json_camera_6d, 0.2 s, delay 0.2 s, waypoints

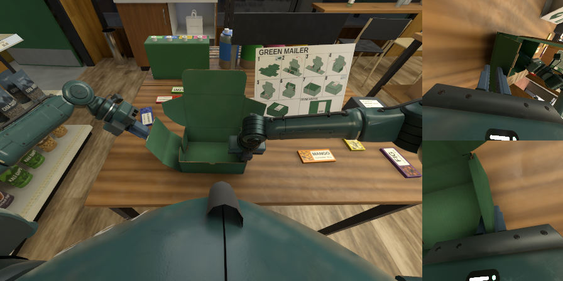R 111 52 602, 1 38 92, 100 2 -2, 9. L -205 -16 535, 67 49 56, 74 -41 -53, 14. Base. Head 3 50. Camera 516, 0 -64 -77
{"right": {"position": [0.111, 0.052, 0.602], "rotation": [0.027, -0.924, 0.382, 1.000, 0.021, -0.019], "gripper": 0.009}, "left": {"position": [-0.205, -0.016, 0.535], "rotation": [0.032, -0.769, 0.638, 0.744, -0.408, -0.529], "gripper": 0.014}, "base": [0.000, 0.000, 0.000], "head": [0.057, 0.875]}

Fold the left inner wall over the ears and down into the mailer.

{"right": {"position": [0.112, 0.055, 0.605], "rotation": [0.030, -0.928, 0.371, 1.000, 0.025, -0.018], "gripper": 0.000}, "left": {"position": [-0.151, -0.011, 0.541], "rotation": [0.032, -0.765, 0.644, 0.846, -0.322, -0.425], "gripper": 0.035}, "base": [0.000, 0.000, 0.000], "head": [0.052, 0.859]}
